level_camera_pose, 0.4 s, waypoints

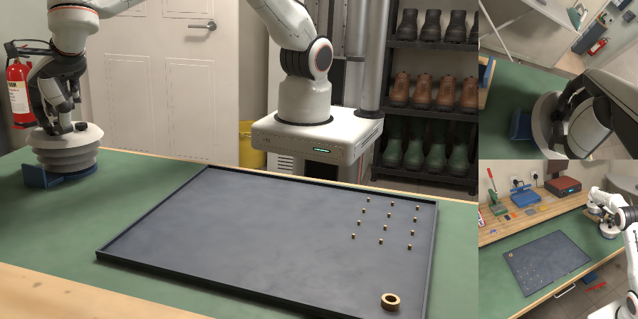R -394 339 1020, 2 100 1, -64 0 77, 7, tips 21 46 155, 29 85 157, 9 62 98, -14 58 89, -30 58 80. Base. Camera 1263, 0 36 93, 100 0 0
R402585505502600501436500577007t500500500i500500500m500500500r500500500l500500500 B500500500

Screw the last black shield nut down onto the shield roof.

R402585505502600501436500577010t506496500i496504500m500500499
